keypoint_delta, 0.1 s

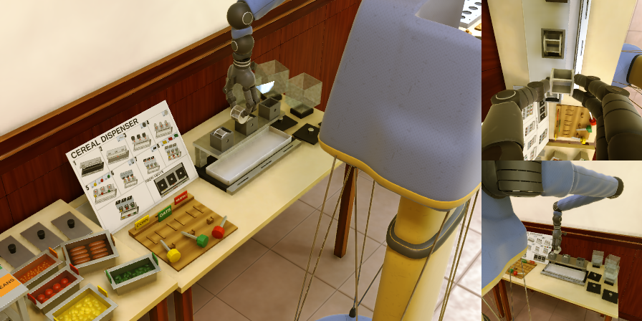R 8 1237 1966, -3 100 4, 75 4 -66, 38, tips 0 -31 176, 15 30 178, -15 30 178. Base. Camera 1522, 1 60 80, 100 -1 0

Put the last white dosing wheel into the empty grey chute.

R529496544513502491491500511t500514495i500486497m500489497 B500500500
